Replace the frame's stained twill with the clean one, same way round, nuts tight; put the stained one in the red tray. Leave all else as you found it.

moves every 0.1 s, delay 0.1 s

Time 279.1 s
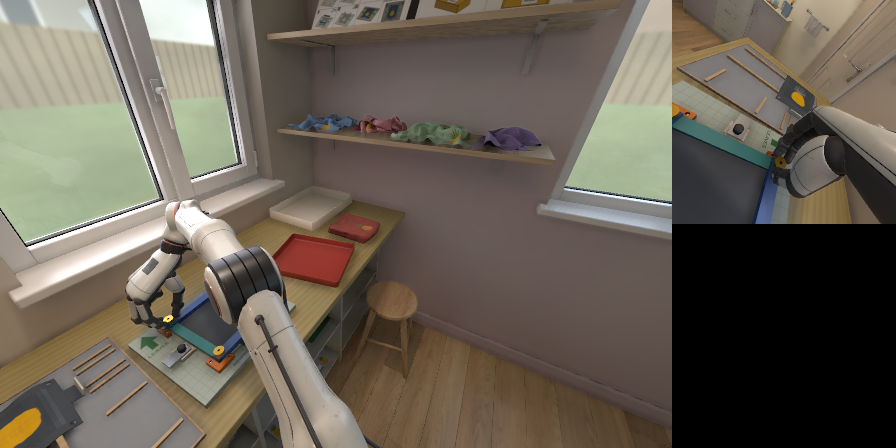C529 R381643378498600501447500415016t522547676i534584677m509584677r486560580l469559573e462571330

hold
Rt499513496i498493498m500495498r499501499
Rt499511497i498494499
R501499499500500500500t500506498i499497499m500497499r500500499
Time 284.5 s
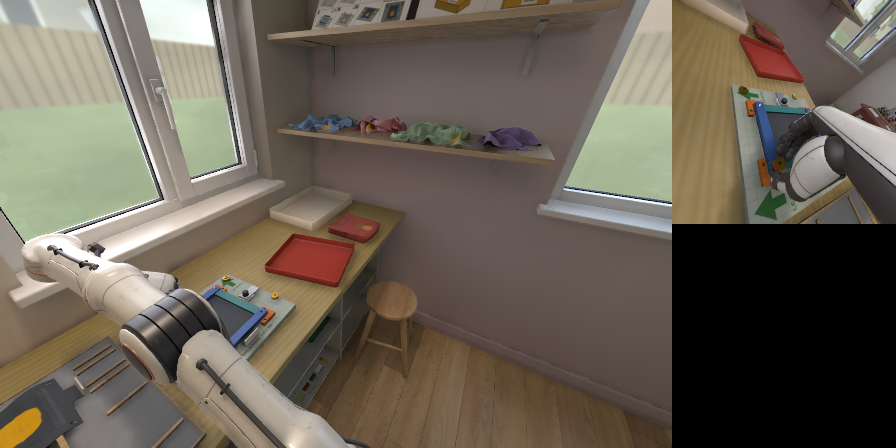C529 R381643377500600500594500534030t521541676i534592678m509592678r486557594l469555585e442577312

R502499501t500504500i500496500
Rt500499500i500495500m500495500
Ri499500500m500495500
Rt500505499i499499500m500499500
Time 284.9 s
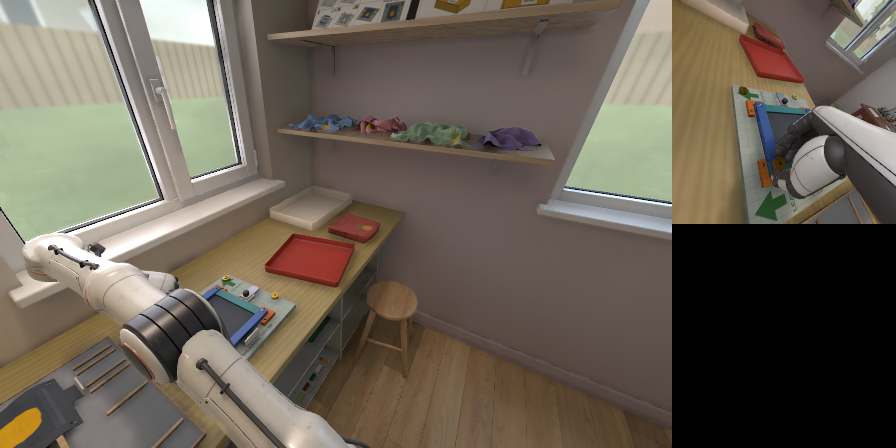C529 R381643378500600500594500534021t521543677i534586678m509585678r486557594l469555585e442577312

Rt501512498i499497499m500498499r500501496l501501497
Rm500499498r500500496l501501496
Ri499495498r500500496
Rt501510497i499494498m500497498r500500496l501501496
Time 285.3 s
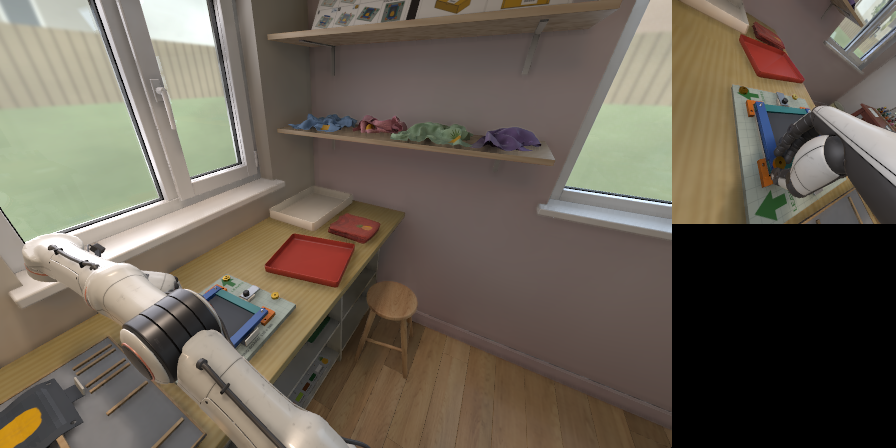C529 R381643378500600500594500534018t522546677i534586678m509585677r486557590l470556581e442577312

R502499500500497500500t501512497r500500496
R502498500500486500500t501514496i499493498m500496499r500501496l501501497
R502498500500475500500t501515495i499492497r500501496l500501497
R502498499500470500500t501516495m500496498r500501496l500501497
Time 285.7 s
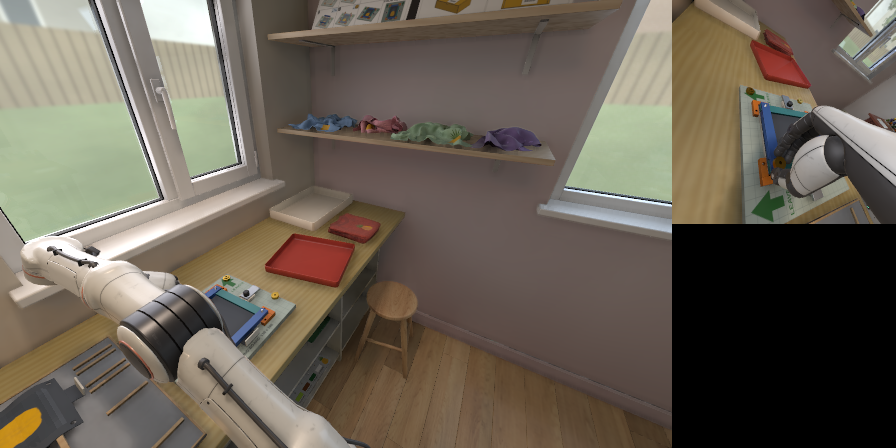C529 R381643378501600499585500552017t522547676i534585678m509584677r486558585l470558577e446569309

R501498499501466501500r500501496l500501497
R501498499501462501500r500501496l500501497
R501498500500459501500i498492498
R501498500500457501500r499502498
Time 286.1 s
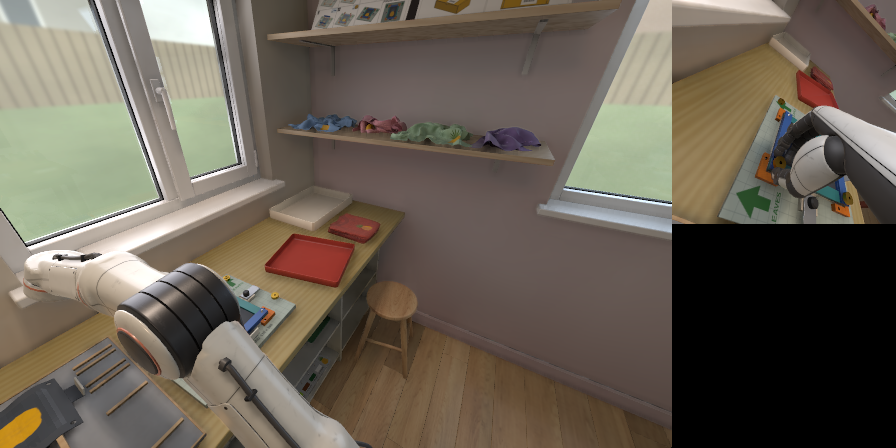C529 R381643378501600500551500586016t521547676i534585677m509584676r486559581l469559573e455557303

R501498499500456502500
R502498499500455502500
R502498499500454502500
R501498499500461502500
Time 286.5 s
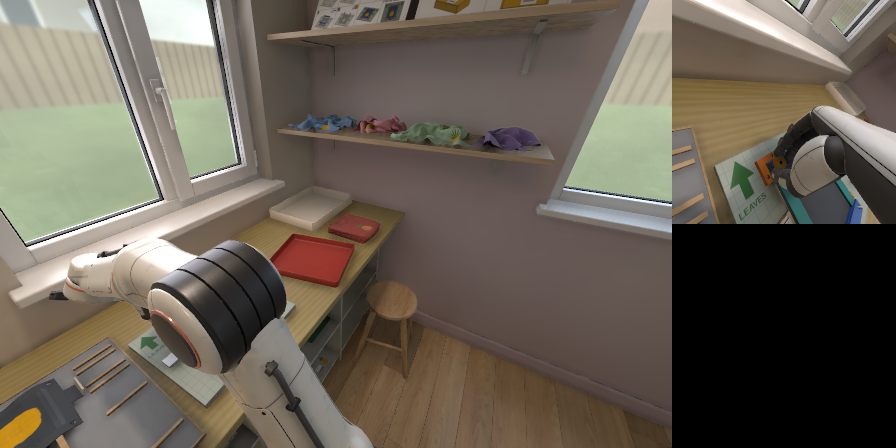C529 R381643378502600499477501597017t521547676i533586678m509585676r486560580l469559573e475544296

R501498499500471502500
R501498499500477502500
R502498500500478502500
R502498500500478501500
